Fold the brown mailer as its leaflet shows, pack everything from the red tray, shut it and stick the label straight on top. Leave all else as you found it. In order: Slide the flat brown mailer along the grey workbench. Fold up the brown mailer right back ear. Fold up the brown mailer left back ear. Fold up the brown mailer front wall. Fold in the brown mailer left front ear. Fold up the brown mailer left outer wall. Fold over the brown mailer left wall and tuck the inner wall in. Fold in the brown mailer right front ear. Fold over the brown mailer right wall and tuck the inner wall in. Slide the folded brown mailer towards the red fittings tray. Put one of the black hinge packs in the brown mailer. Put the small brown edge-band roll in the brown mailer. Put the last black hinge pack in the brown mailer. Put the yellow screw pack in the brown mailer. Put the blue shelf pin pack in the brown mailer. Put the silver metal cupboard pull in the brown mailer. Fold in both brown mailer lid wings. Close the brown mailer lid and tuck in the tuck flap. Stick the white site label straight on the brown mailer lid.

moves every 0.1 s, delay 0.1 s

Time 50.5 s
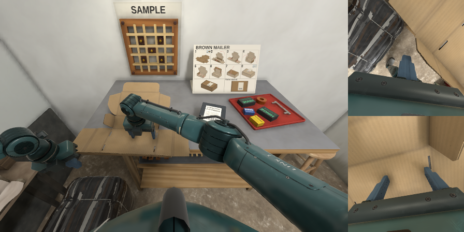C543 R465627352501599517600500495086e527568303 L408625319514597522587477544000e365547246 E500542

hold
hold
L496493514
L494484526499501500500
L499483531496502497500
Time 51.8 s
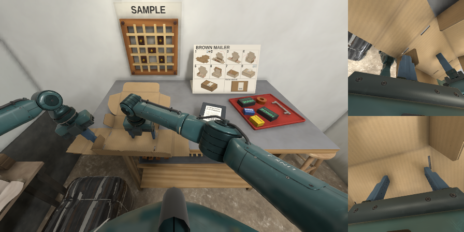C543 R465627352501599517600500495086e528568303 L422615340535594500583469545000e375560270 E500542

L529509488493501496500
L517506493
L503503499499500499500
L484498508503499501500
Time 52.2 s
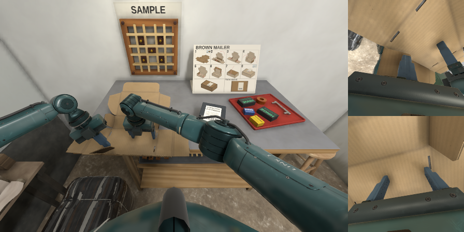C543 R465627352501599517600500495086e527568303 L434618335540591491583468547000e377563274 E500542

L468495515506499504500
L460494515509499507500
L457496510510498509500
L460500497508499509500
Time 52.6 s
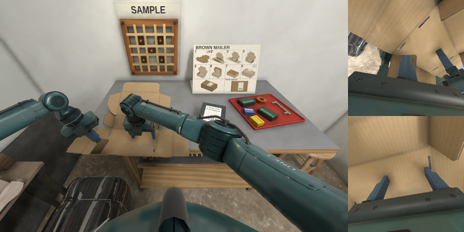C543 R465627352501599517600500495086e527568303 L423615339535594499584469545000e375561270 E500542

L464504484507500509510
L473506482510502508509
L483507487513504508514
L488508492516507509500
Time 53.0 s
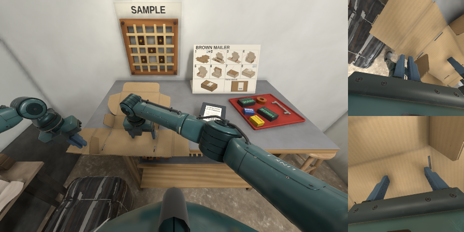C543 R465627352501599517600500495086e528568303 L408616334522597513587474541008e369554258 E500542

L489508494519509510523
L488509493523511512500
L488509493526511513515
L490507494523510512500
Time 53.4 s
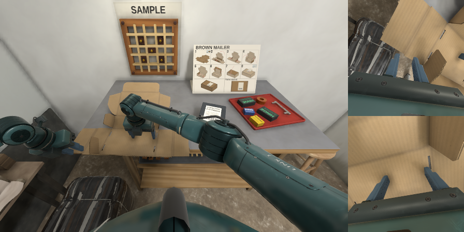C543 R465627352501599517600500495086e527568303 L403619330510592539595480522032e365546245 E500542

L492506495519509510507
L493507497517508508500
L494508498515507508507
L494513501514507507500
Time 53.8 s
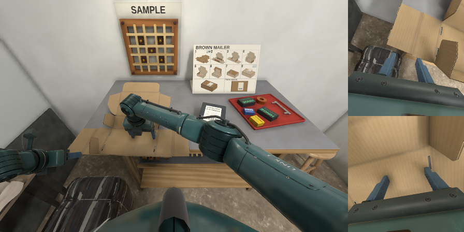C543 R465627352501599517600500495086e527568303 L399621327504576565600491504048e365539238 E500542

L495518505512506506500
L498523509508504504500
L500525512
L499517509
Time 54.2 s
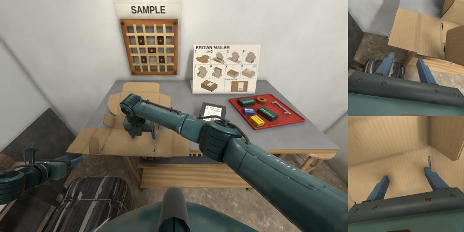C543 R465627352501599517600500495086e528568303 L398628328504564576600500495055e365543240 E500542

L499507504
hold
hold
L500501509
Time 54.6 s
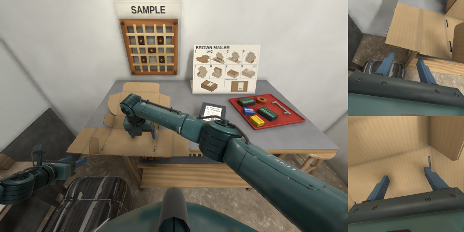C543 R465627352501599517600500495086e527568303 L398632330504564577600500495055e365547242 E500542

L500500516
L500498515497503497500
L498496511495505496500
L497496507495505496500
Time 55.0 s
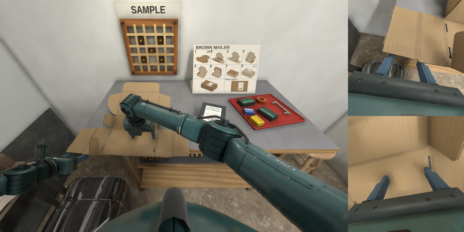C543 R465627352501599517600500495086e528568303 L398632335508566575600498492055e365548244 E500542

L497496506496504496500
L498496504496504495500
L497496505496504496500
L497495507498505496500
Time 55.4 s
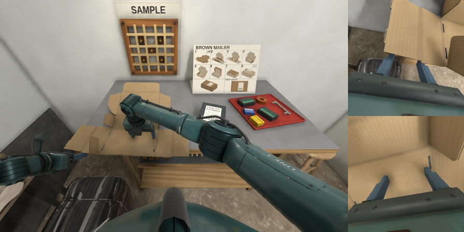C543 R465627352501599517600500495086e527568303 L398630335517570569598490486055e365546243 E500542

L496494508498504496500
L497493509498504497500
L498492511499504496500
L498491512500504496500
